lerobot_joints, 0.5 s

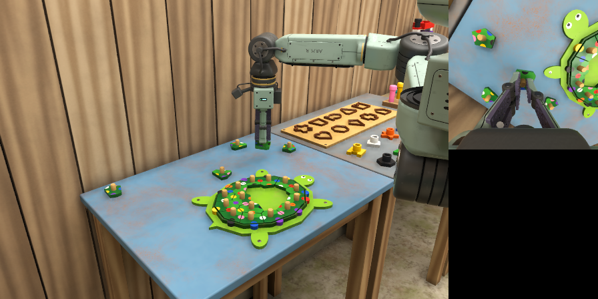R joints 63 105 -90 93 -76 89 -16, 746 -149 84, 1 0 -100, -72 70 -1, 10. Torso joints 574. Base. Camera 28 551 497, 72 -56 -41, -63 -78 -3
{"j1.pos": 63.5, "j2.pos": 104.7, "j3.pos": -89.7, "j4.pos": 92.9, "j5.pos": -75.8, "j6.pos": 89.2, "j7.pos": -16.3, "grip.pos": 9, "t1.pos": 573.6, "forward.pos": 0.0, "left.pos": 0.0, "turn_left.pos": 0.0}

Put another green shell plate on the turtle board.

{"j1.pos": 65.5, "j2.pos": 102.4, "j3.pos": -83.8, "j4.pos": 108.4, "j5.pos": -76.1, "j6.pos": 91.8, "j7.pos": -56.1, "grip.pos": 6, "t1.pos": 573.6, "forward.pos": -0.2, "left.pos": -0.1, "turn_left.pos": 0.0}
